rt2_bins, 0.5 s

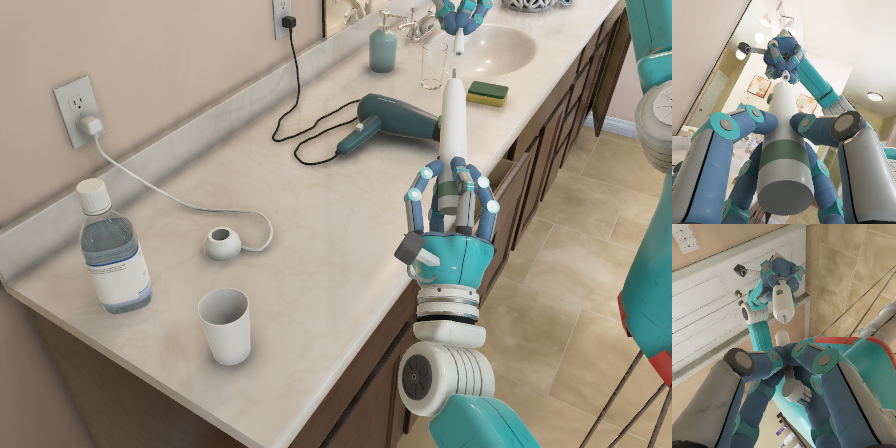R 301 -390 455, 23 80 -56, -94 3 -33, 1, tips 0 -4 122, 6 0 123, 0 11 123, -6 0 122. L 350 -236 352, -25 -80 55, -8 58 81, 20, tips 0 15 122, 15 0 122, 0 -19 123, -18 0 123. Camera 563 228 691, -14 -76 -63, -98 19 -1

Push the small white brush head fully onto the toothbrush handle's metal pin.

0 133 130 123 122 137 138 255 128 128 128 128 128 128 128 128 128 128 128 128 128 128 128 128 128 128 244 128 129 127 128 128 128 128 128 127 128 127 127
